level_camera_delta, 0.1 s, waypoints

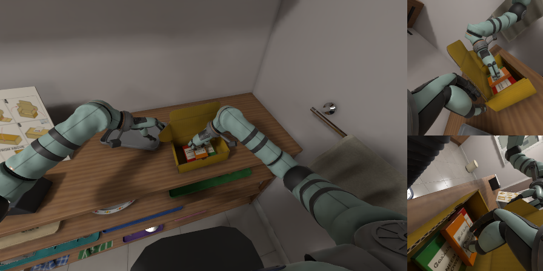R -14 505 369, -10 96 26, -95 -1 -31, 20, tips 13 23 105, 18 54 105, 3 56 106. L -167 423 356, 21 98 7, -81 21 -55, 17, tips 13 -25 105, 17 -53 105, 4 -54 106. Base. Head -10 45. Camera 1417, 1 76 65, 100 -1 0

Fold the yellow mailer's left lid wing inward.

R501510501500500498505t500499500i502509502m500500500 L524495492510486497501t500500500i500499501m500500500 B500500500 E500500
